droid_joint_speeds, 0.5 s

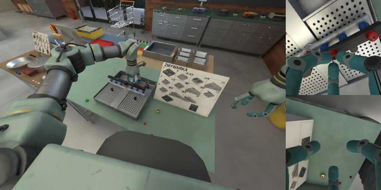R joints 111 70 -102 114 -119 116 34, 411 -383 286, 0 0 -100, -87 50 0, 48, tips 0 -32 147, 28 16 147, -28 16 147. L joints 91 29 -98 77 -118 100 -87, 585 179 177, 0 0 -100, -25 -97 0, 9, tips 0 14 145, 10 -6 145, -11 -6 145. Torso joints 474. Base. Camera 102 14 654, 62 13 -78, 20 -98 0

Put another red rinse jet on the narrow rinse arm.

[0.00, 0.00, 0.00, 0.00, 0.00, 0.00, 0.00, 0.66, 0.000, 0.000, 0.000, 0.000, 0.000, 0.000, 0.000, 0.000, 0.000, 0.00, 0.00, 0.00, 0.00, 0.00, 0.00, 0.00, 0.79, 0.000, 0.005, 0.000, 0.006, -0.003, 0.001, -0.006, -0.003, 0.001, 0.000, 0.000, 0.000, 0.000]
